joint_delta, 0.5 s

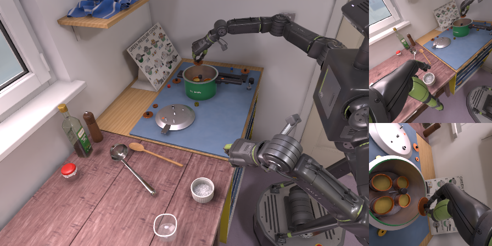R joints 102 55 -102 68 85 -48 -21, 653 -433 190, 21 -38 -90, 87 49 -1, 3, tips 16 33 124, 16 59 126, 7 44 66, -10 42 59, -21 40 53. L joints 51 76 -17 100 110 -90 1, 404 351 281, -17 -30 -94, -86 50 -1, 96, tips 15 12 123, 23 -106 124, 6 -106 125, -10 -40 66, -21 -39 60. Torso joints 450. Base. Camera 474 849 877, 17 -72 -67, -98 -16 -7

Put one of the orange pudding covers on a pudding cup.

R493487486501521529479497t501505499i501495499m500500501r500500500l501499500 L499501501500501501500500t500500500i499500500m500500500r500500500l500500500 B500500500
